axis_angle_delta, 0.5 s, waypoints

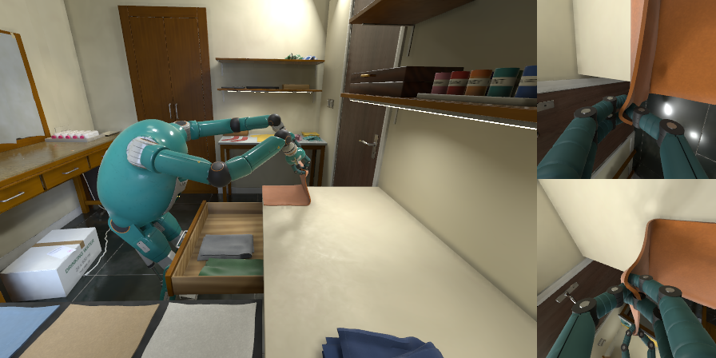R 741 -84 981, 52 46 -72, -83 8 -55, 0, tips 0 -1 143, 12 7 147, -12 -3 143. L 742 147 985, 58 -8 -81, -81 1 -58, 0, tips 0 6 145, 12 -4 147, -12 -3 146. Base. Camera 526 -1171 1347, 4 93 -36, 100 -3 1

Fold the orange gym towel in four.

right position: -5.3 0.0 -2.1; rotation: -0.34 0.82 0.47 3.3; thumb: 0.0 2.4 -1.7; index: 0.0 -2.5 -1.4; middle: 0.0 -1.3 -0.8
left position: -5.4 0.1 -2.1; rotation: 0.00 1.00 0.02 3.7; gripper: 0.0; thumb: 0.0 -2.7 -1.8; index: 0.0 2.4 -1.3; middle: 0.0 2.0 -1.2
base: 0.0 0.0 0.0
